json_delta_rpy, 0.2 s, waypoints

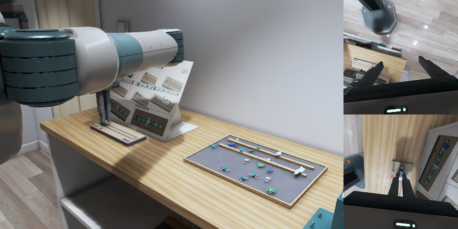R 634 21 43, 0 0 -100, 91 -42 0, 12. L 503 287 302, 0 0 -100, 0 100 0, 128. Base. Camera -302 -592 456, 88 32 -34, 34 -94 -1

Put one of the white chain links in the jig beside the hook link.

{"right": {"position": {"x": 0.1, "y": 0.2, "z": -0.6}, "rotation": {"roll": 0.0, "pitch": 0.0, "yaw": 0.3}, "grip": 0.00}, "left": {"position": {"x": 0.0, "y": -0.2, "z": 0.1}, "rotation": {"roll": 0.1, "pitch": -0.1, "yaw": 0.0}}, "base": {"forward": 0.1, "left": 0.0, "turn_left": 0.0}}
